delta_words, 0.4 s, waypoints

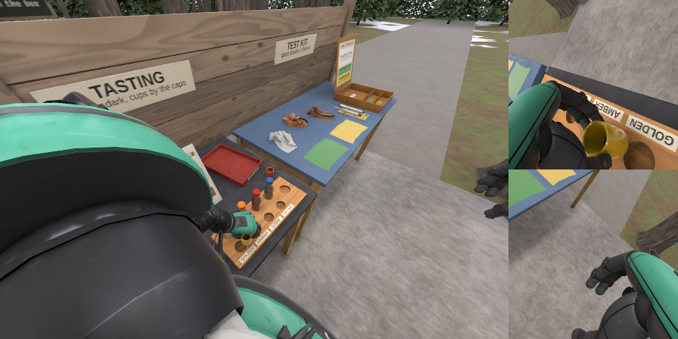R 462 276 192, 0 100 0, 60 0 80, 50, tips 15 14 124, 24 79 125, 6 79 126, -10 40 66, -21 39 59. L -28 609 269, -3 99 16, -97 1 -23, 33, tips 15 -21 124, 24 -69 126, 6 -68 125, -10 -43 56, -22 -42 51. Base. Head 45 45. Camera 698, 0 71 71, 100 0 0

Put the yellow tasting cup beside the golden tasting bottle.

R right 0 close 1t500500500i500501500m500500500r500500500l500500499 L left 22 down 7 near 15 tipaway 0 close 15t502478495i498513497m500508497r500500500l501501500 B500500500
